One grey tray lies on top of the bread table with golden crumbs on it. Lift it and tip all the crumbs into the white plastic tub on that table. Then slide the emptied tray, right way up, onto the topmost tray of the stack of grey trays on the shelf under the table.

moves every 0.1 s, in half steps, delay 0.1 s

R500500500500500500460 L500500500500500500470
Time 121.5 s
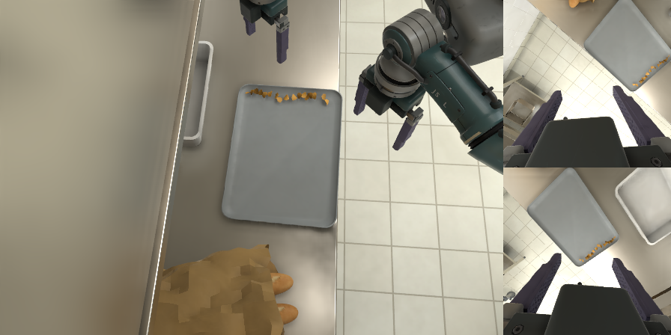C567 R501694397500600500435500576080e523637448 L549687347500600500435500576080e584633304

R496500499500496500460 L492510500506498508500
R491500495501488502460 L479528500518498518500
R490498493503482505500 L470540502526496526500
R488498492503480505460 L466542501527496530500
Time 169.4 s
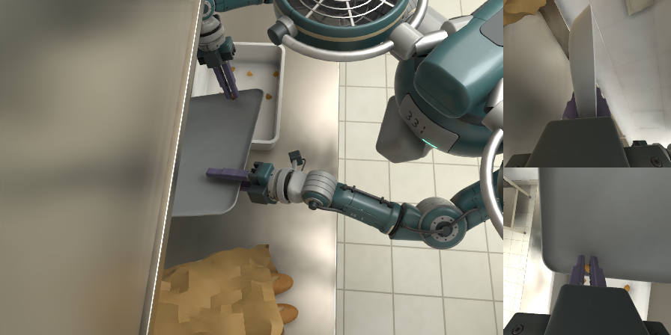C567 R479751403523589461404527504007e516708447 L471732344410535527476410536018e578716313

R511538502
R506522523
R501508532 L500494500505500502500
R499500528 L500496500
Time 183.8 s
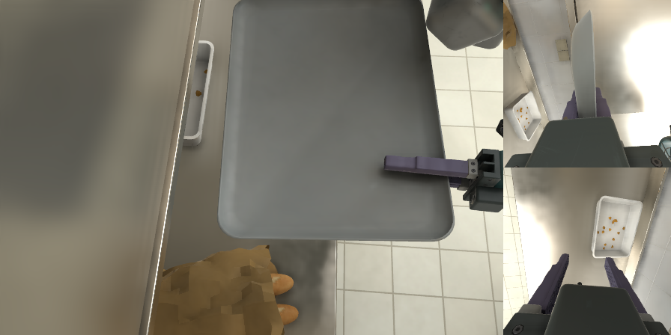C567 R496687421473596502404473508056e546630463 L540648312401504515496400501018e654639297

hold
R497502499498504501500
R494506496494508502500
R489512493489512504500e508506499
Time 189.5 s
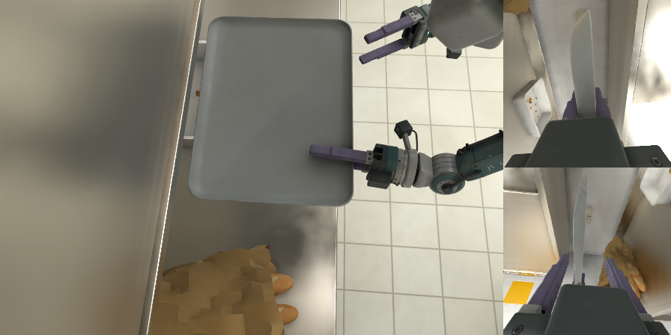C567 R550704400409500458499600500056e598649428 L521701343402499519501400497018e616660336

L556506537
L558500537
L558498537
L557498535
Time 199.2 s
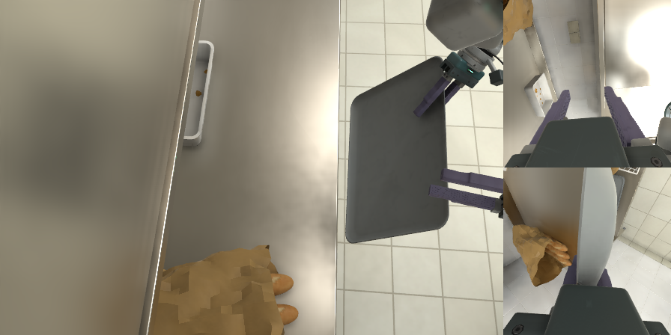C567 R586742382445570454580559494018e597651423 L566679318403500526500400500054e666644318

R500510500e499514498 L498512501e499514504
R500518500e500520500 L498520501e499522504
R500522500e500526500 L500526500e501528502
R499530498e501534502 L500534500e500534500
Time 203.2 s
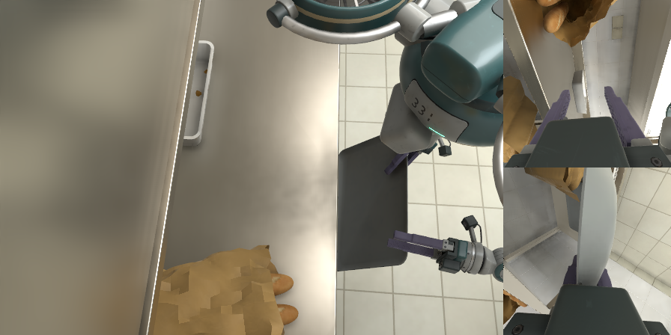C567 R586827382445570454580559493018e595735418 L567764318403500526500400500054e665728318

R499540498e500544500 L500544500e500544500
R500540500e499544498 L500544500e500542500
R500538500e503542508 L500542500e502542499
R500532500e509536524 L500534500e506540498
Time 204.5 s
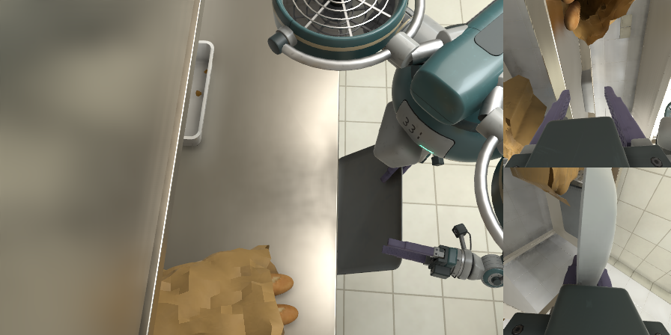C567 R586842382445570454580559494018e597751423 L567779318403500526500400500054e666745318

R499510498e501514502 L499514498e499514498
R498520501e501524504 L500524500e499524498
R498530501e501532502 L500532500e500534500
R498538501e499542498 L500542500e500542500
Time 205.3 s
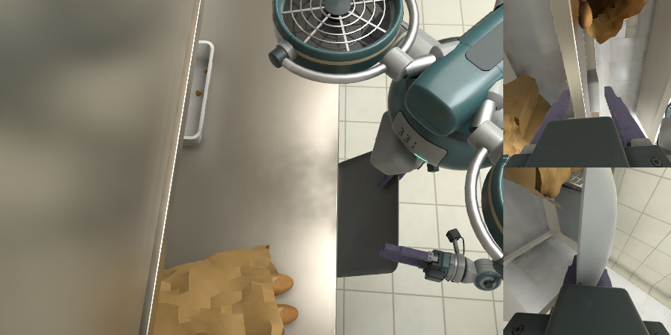C567 R586855382445570454580559493018e595763420 L566791318403500526500400500054e665757318

R500540500e501542504 L500542500e502542499
R499540503e501542502 L500542500e500542500
R498542501e498546494 L500546500e500544500
R499542498e497546492 L500546500e498546501
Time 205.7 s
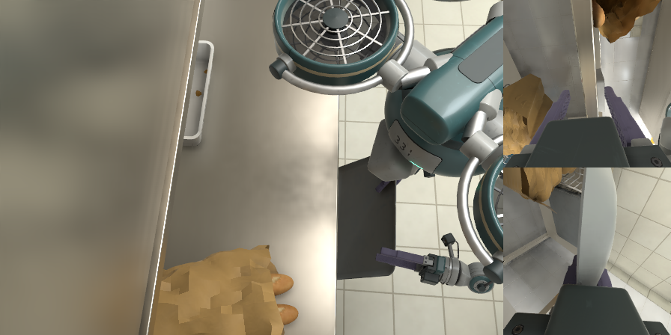C567 R586864382445570454580559494018e595773419 L566801318403500526500400500054e665766318

R499540498e500544500 L500544500e500544500
R500538500e503542508 L500542500e502542499
R499540503e501544502 L500544500e500542500
R498540501e500544500 L500544500e500544500
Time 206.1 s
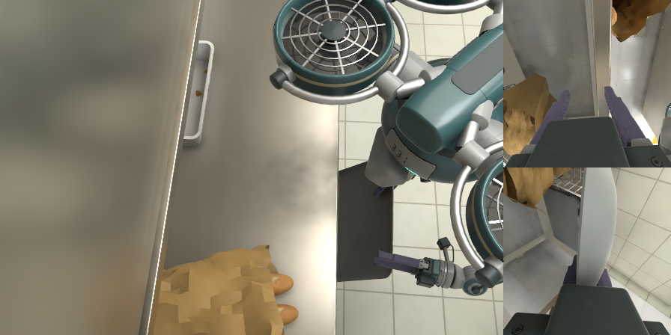C567 R586873382445570454580559493018e595782419 L566810318403500526500400500054e665775318

R497542499e498546494 L500544500e500544500
R500540500e501544502 L500542500e500544500
R500540500e499544498 L500544500e500544500
R500540500e501542504 L500544500e500544500
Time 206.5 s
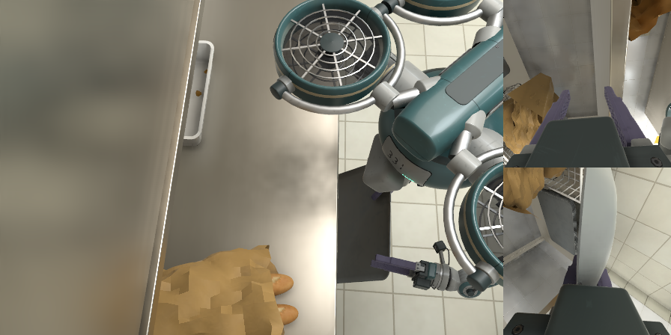C567 R586882382445570454580559494018e595791418 L566819318403500526500400500054e665784318

R497540499e500544500 L500544500e500544500
R500538500e502540506 L500540500e502542499
R500540500e499544498 L500544500e500544500
R500542500e500546500 L500546500e500544500
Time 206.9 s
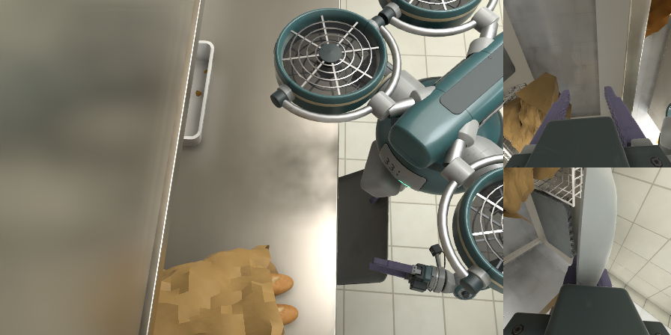C567 R586891382445570454580559493018e595800418 L566828318403500526500400500054e665793318

R497542499e499546498 L500546500e500546500
R498540501e501544502 L499544498e500544500
R500540500e501542504 L500544500e500544500
R500540500e501544502 L500544500e500544500
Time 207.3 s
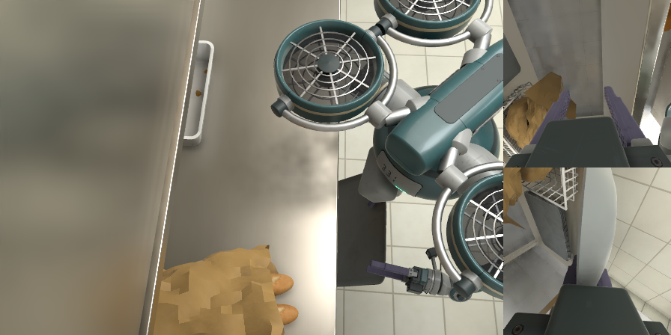C567 R586900382445570454580559494018e595809418 L566837318403500526500400500054e665802318

R498540501e500544500 L500544500e500544500
R497538499e502542506 L500542500e500542500
R497532499e508536523 L498534501e506538498
R500520500e512526528 L500524500e508530497
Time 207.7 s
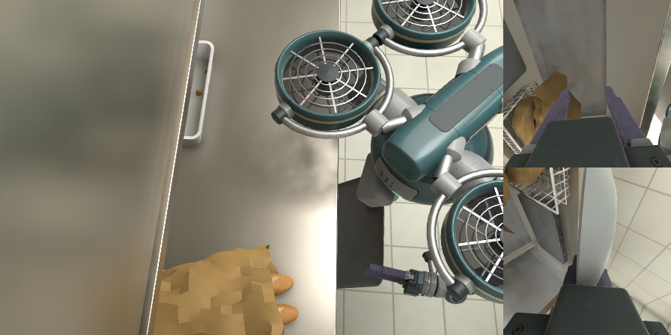C567 R586909382445570454580559494018e595818419 L566846318403500526500400500054e665811319

R501510502e506516517 L500514500e504518499
Re501506504
hold
hold
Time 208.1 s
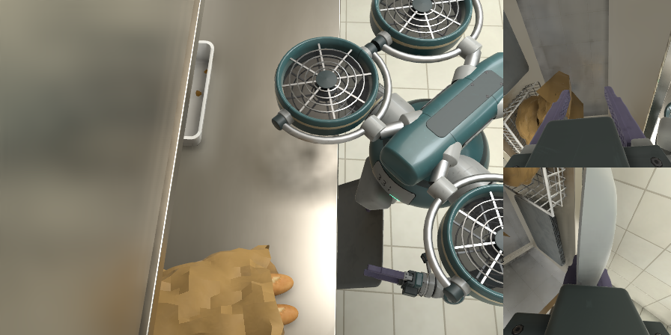C567 R586913382445570454580559494018e597822423 L566849318403500526500400500054e666815318

R499498498 L500502500
hold
hold
hold
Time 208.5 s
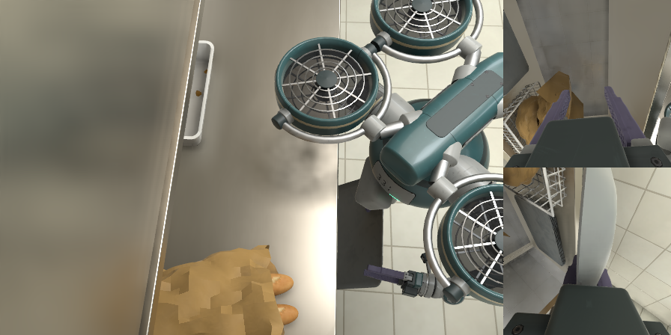C567 R586913382445570454580559494018e597822422 L566849318403500526500400500054e666815318

Re489506504
hold
Re480510505
hold
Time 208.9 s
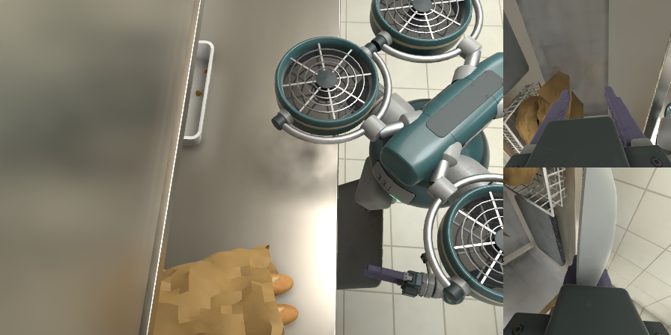C567 R586913382445570454580559493018e595822423 L566849318403500526500400500054e666815318

Re479512501
hold
Re480512499
Re480512497
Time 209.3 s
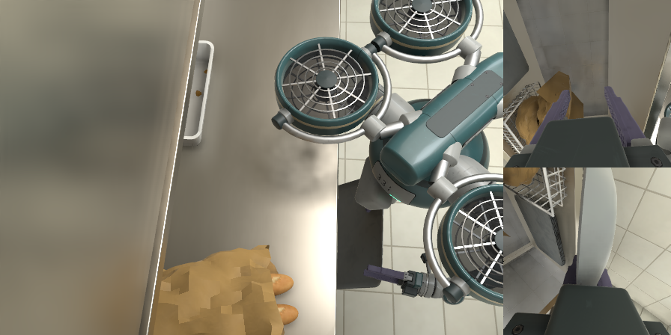C567 R586913382445570454580559493018e592824423 L566849318403500526500400500054e666815318

hold
Re484508491
Re483510487
R486494479496494508500
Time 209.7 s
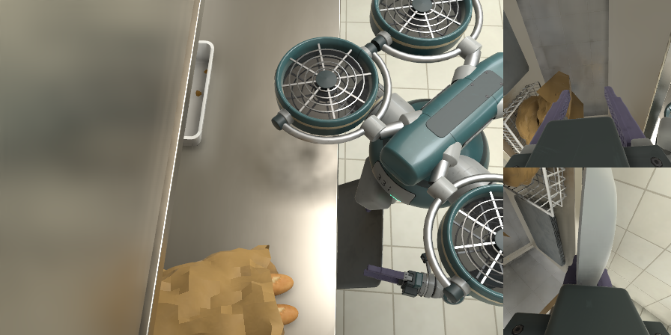C567 R586913382445570454580559493018e588826422 L566849318403500526500400500054e666815318

R466488442495486515500
R449482410495480521500
R442478398494478524500
R443478399494478524500
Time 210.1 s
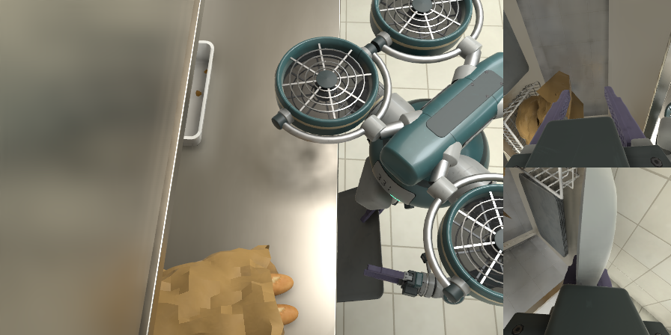C567 R579911370444564447575567501018e584828419 L566849318403500526500400500054e666815318

R444478403494478524500
R440476405494478525500
R436472404493478528500
R435470407495486527500e475500441
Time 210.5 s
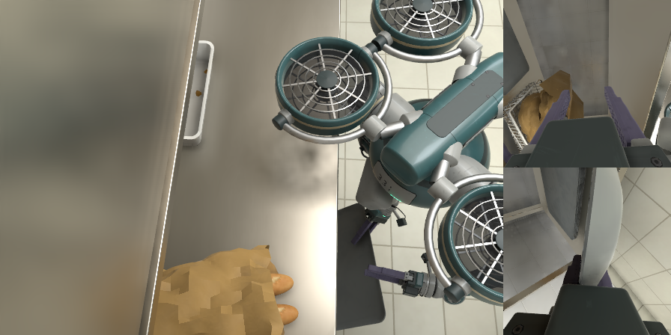C567 R568907349444554437564576509019e578830412 L567849318403500525500400500054e666815318

R436464410494492525500e480496437
R436456417495500523500e484492444
R435452426495508517500e485490452
R431450438495512515500e480492462
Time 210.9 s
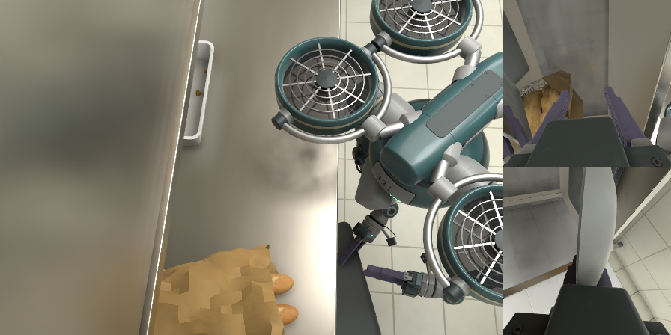C567 R555900331439544434551586510018e573830400 L566849318403500525500400500054e666815318

R422448449495512515500
R414450463496512512500
R406452474494512508500
R401454484494510508500
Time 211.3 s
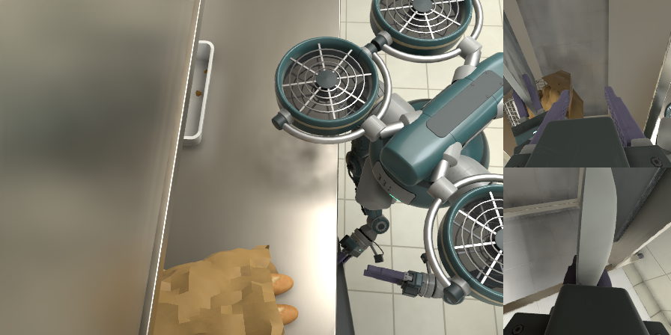C567 R539891321430538439545589505018e568829395 L566849318403500526500400500054e666815318

R398454488496508508500
R395454491498510507500e443496508
R394454489496510508500e444492499
R418464491496508508500
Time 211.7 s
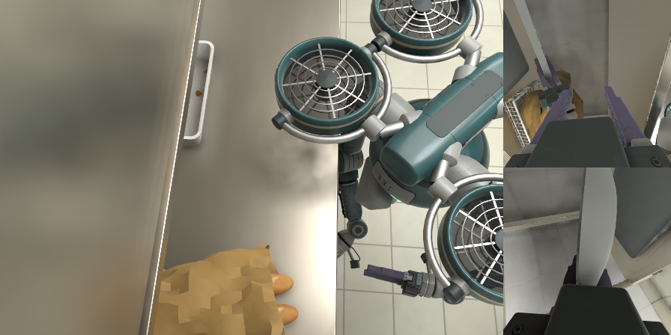C567 R518882319425536444543590501018e557829397 L566849318403500526500400500054e666815318

R458480496
R494498500500500500500
hold
hold
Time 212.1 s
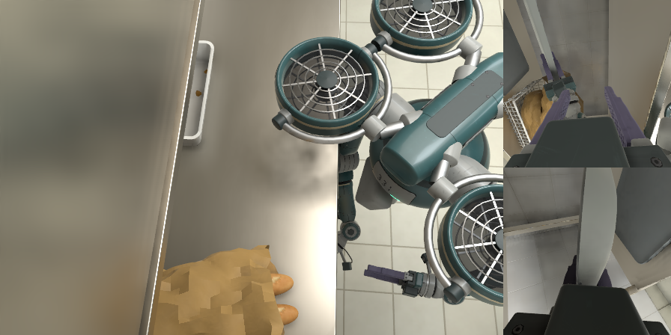C567 R514881318424536445543590501018e553829397 L567849318403500526500400500054e666815318

hold
hold
R497500503
R497506503e502510499 L496508501e500510500
R496518501e502522499 L496522501e500522500
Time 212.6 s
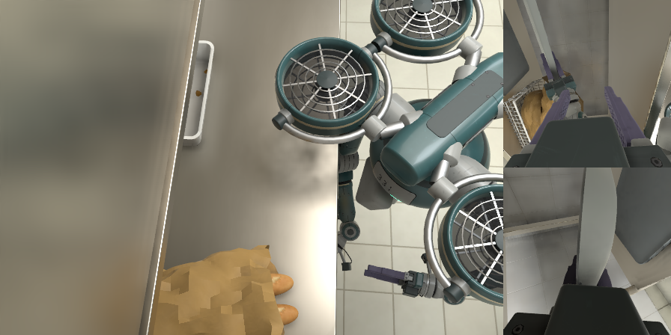C567 R514881318424536445543590501018e553829397 L567849318403500526500400500054e666815318

R497532499e500536500 L497536499e500536500
R500544500e503542497 L497546499e498546501
R502554499e505544490 L499556498e494550502
R500550500e504542492 L500552500e496548501
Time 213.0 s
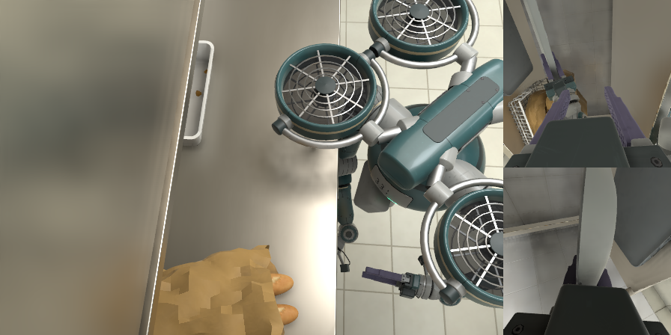C567 R513889318424536445543590501018e553835396 L566858318403500526500400500054e665822318

R497542499e501544497 L500546500e500544500
R497538499e501544502 L500542500e502542499
R500540500e500544500 L500542500e500544500
R500540500e502544499 L500544500e500544500
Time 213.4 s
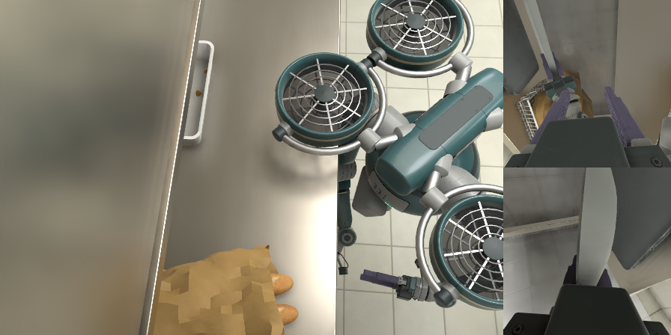C567 R513899318424536445543590501018e553844395 L566867318403500526500400500054e665831318

R500540500e502544499 L498542501e500544500
R500538500e500544500 L497542499e500542500
R500538500e500544500 L499542498e500542500
R497538499e500544500 L499542498e500542500
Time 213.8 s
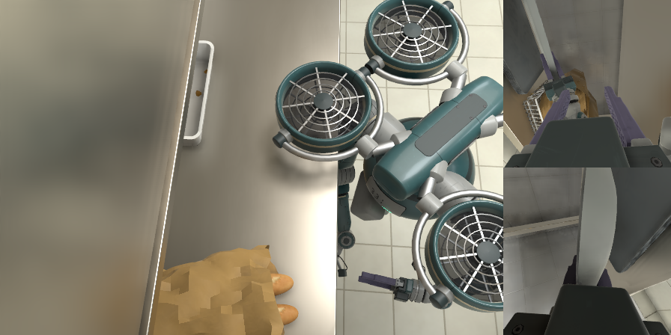C567 R513908318424536445543590501018e553853395 L566876318403500526500400500054e665840319

R498540501e502544499 L500542500e500542500
R500540500e500542500 L500542500e500542500
R500532500e498544505 L500536500e504540499
R499518498e495538510 L500522500e508530497
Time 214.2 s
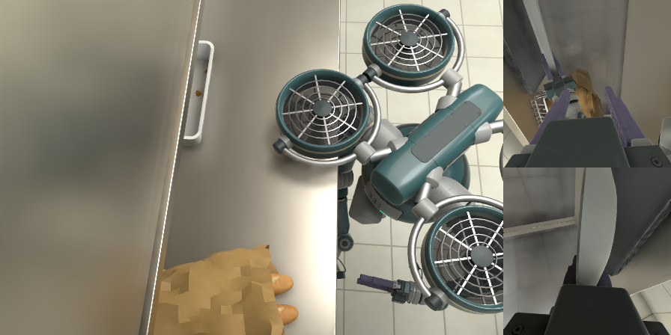C567 R513917318424536445543590501018e553861395 L566885318403500526500400500054e665849319

hold
R498498501
hold
L497502499
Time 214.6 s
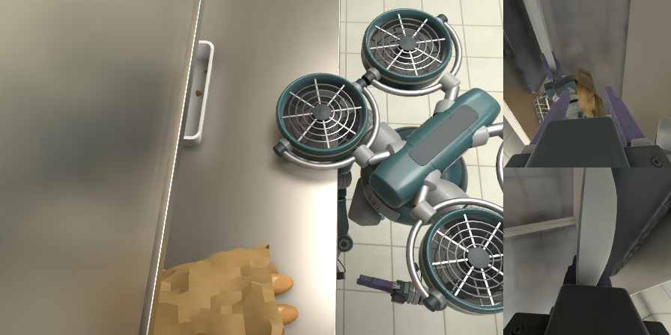C567 R513918318424536445543590501018e553866397 L567887318403500526500400500054e666853318

hold
hold
R486504514498502505500
R469510532498502507500
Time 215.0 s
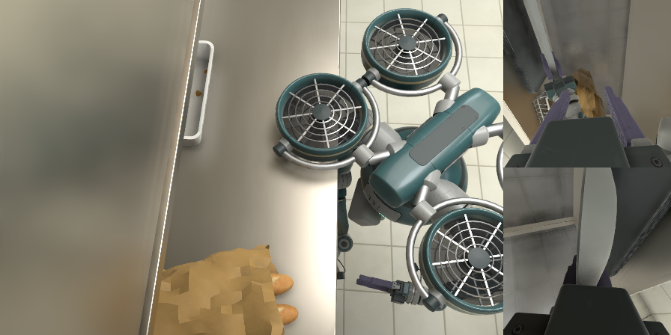C567 R513918318424536445543590501018e553866397 L566887318403500526500400500054e666853318

R455516546499502509500
R452518549498504511500
R455518541498504511500
R462520531
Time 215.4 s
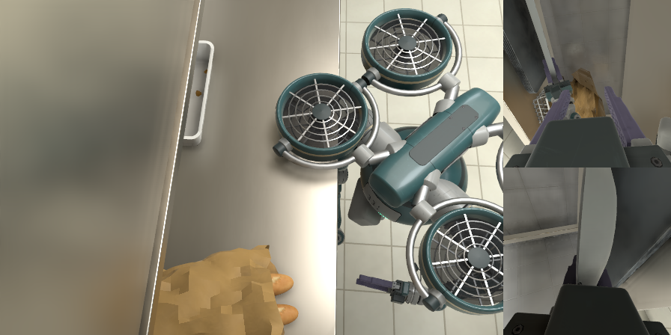C567 R504922327421531447537593499018e550867400 L566887319403500526500400500054e666853318

R470520517499502504500
R472518510499504504540
R478514504501504502540
R482512504501506497540
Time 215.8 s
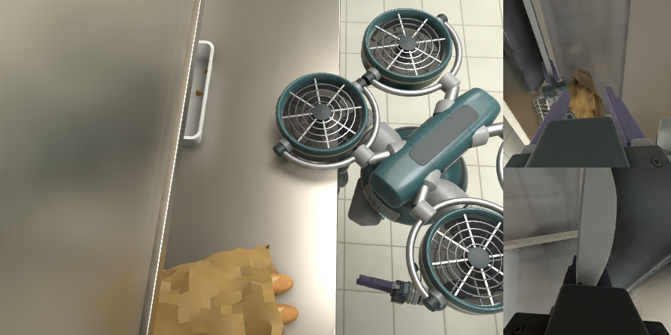C567 R498927330420529448535594499018e550866397 L566887318403500526500400500054e666853318

R487508507502508493540
R488504508503510490540
R491500510504512488540
R492498507504512488540
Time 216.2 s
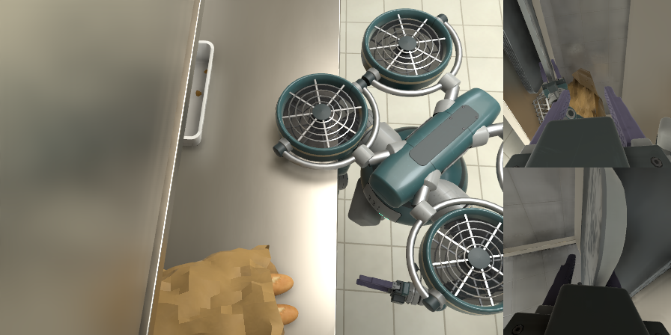C567 R496928332419535453540592500041e549865395 L566887318403500526500400500054e666853318

R494498506506512487535
R493498505506512487500
R494500506505512485500
R496502506505512485500
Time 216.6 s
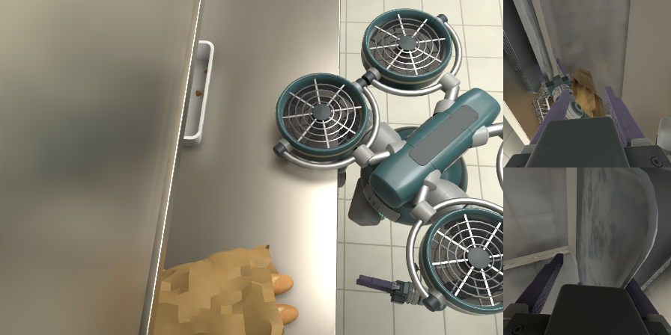C567 R494928333419544462548588499078e548865398 L566887318403500526500400500054e665853318

R499506509508512482500e491498499
R501510508510514480500
R503514509511514477500
R507518508513514476500
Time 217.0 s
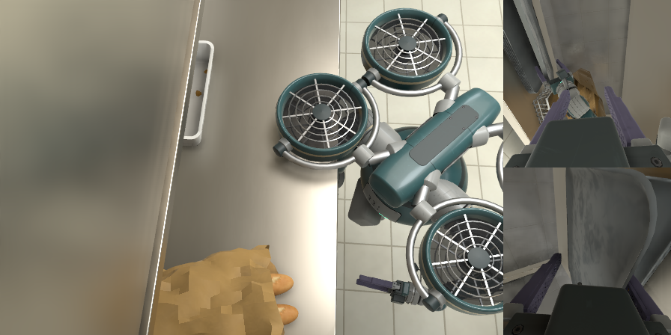C567 R494929335422556472559581499080e547865398 L566887318403500526500400500054e665853318

R510518509512514474500
R512520509514514474500
R510520511514514474500e510494473
R512518510514514474500e512492468
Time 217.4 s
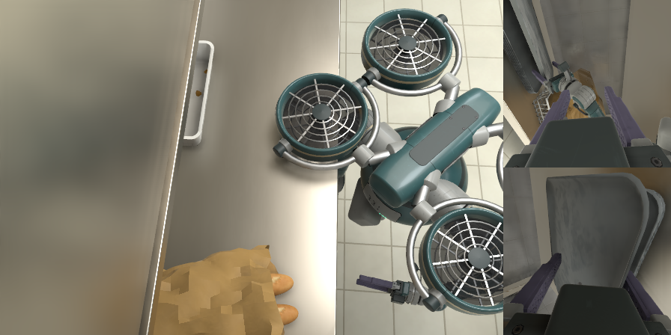C567 R496934337431571485572569500080e547864394 L566887318403500526500400500054e665853318

R514520510512512474500e510490469
R513516508510510475500e504486469
R517516505508508476500e501488474
R518514502506506475500e501488478
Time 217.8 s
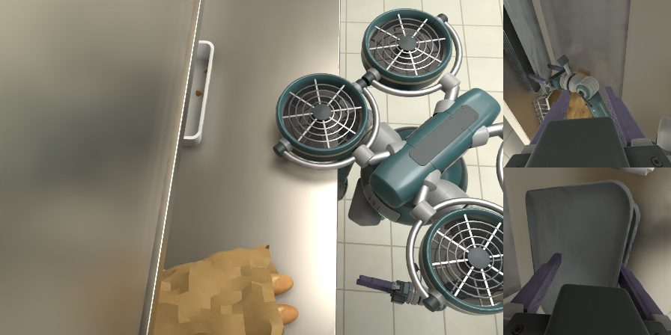C567 R499937339445583497583555499080e549862387 L566887318403500526500400500054e666853318

R520514501503502478500e503492484
R519512500501502478500e505492490
R521510499500500483500e506496492
R523510500499500485500e505500496
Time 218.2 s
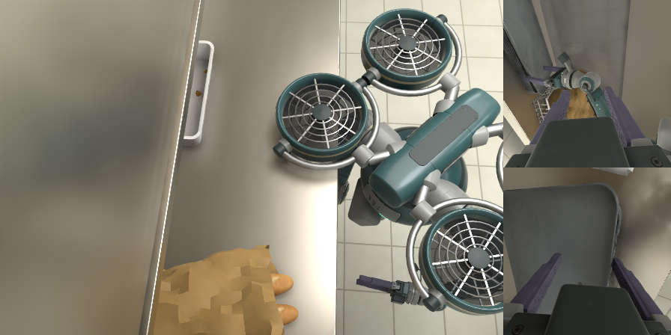C567 R503940339458591500591542498080e550860384 L566887318403500526500400500054e666853318

R528510501500500487500e510500499
R528512501500500489500
R528510501500500494500
R528510501500500494500
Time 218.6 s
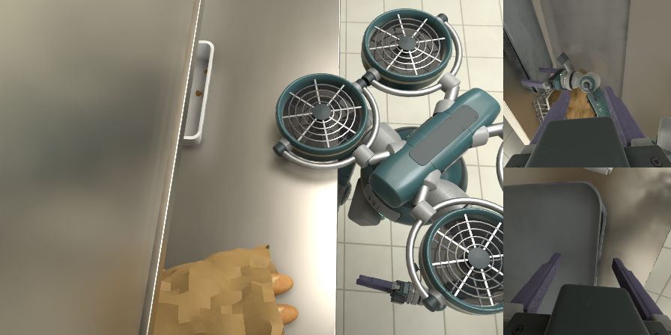C567 R508942339466594500594534499080e551860383 L566887318403500526500400500054e665853318

R522506501
hold
hold
hold
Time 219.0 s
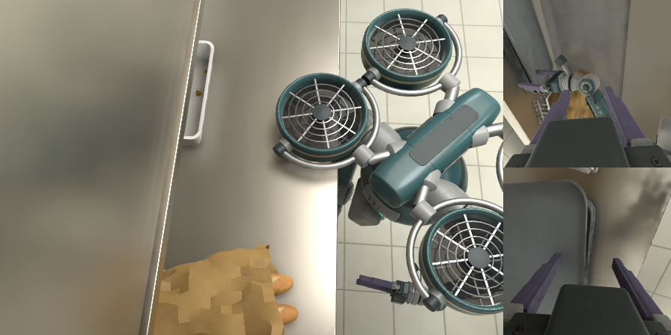C567 R512943339468595499595532499080e553861383 L566887318403500526500400500054e665853318

hold
hold
R500502500
R500504500
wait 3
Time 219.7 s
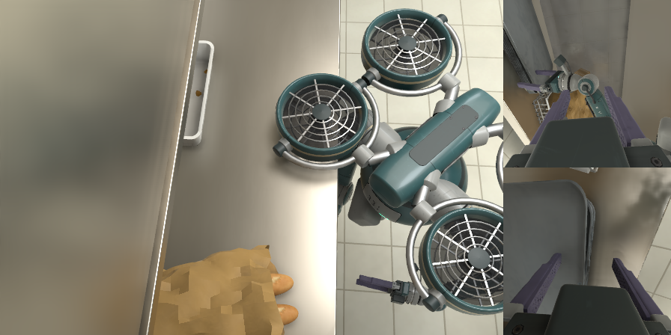C567 R512944339468595499595532499080e553860383 L566887318403500526500400500054e665853318

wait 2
Re489500506
R492498496497500499500
R477494489494498500500
R468490482489496500500
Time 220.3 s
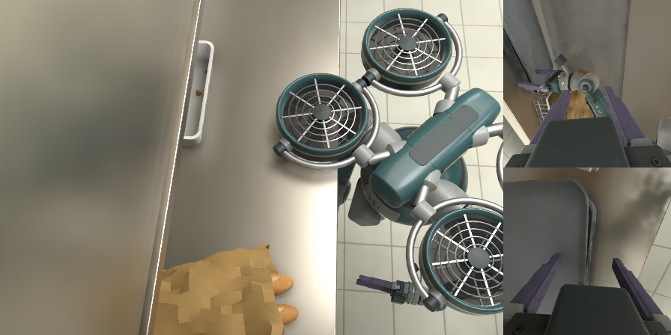C567 R511943339468595498595532498080e551860384 L566887318403500526500400500054e665853318

R465490479487494500500
R467492480487496500500
R473496484
R479496484
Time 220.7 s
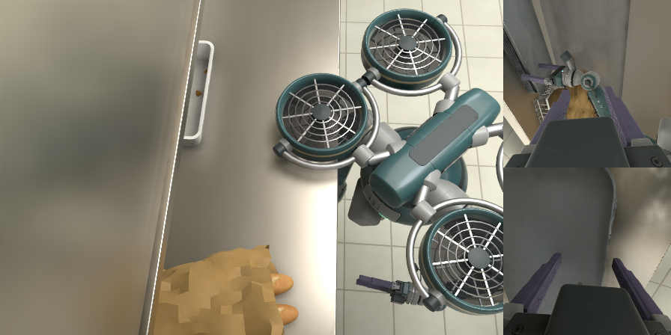C567 R504942335468594490595532499080e548859384 L566887318403500526500400500054e665853318

R484498485
R486498484
R485498488498498501500
R488496491e478460468
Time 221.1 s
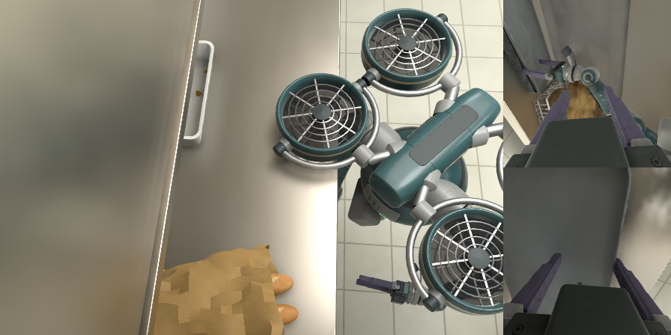C567 R501941332468594489595532499080e543853378 L566887318403500526500400500054e665853318

R490498497500500500500e486470478
Re493484487
hold
hold
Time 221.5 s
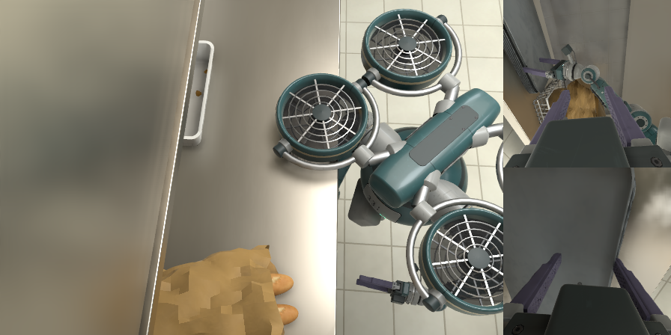C567 R499941331468594489595532499080e540848373 L566887318403500526500400500054e666853318

R509500501e520532525
R518498504501500502500e538554542
R527494511e551558548
R535486521501500504500e560554549
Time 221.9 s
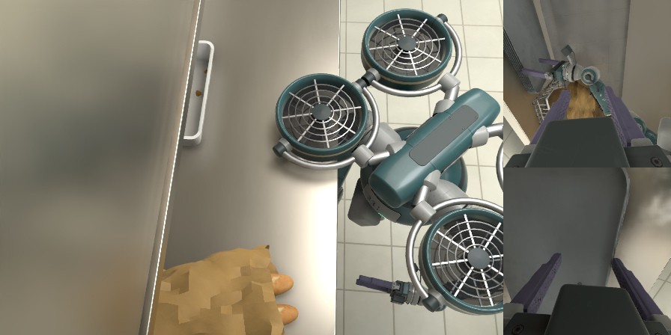C567 R502941331468594489595532499080e544854378 L566887318403500526500400500054e666853318

R541478532503502508500
R546470545504504511500
R550466556504508511500
R555468570504512511500
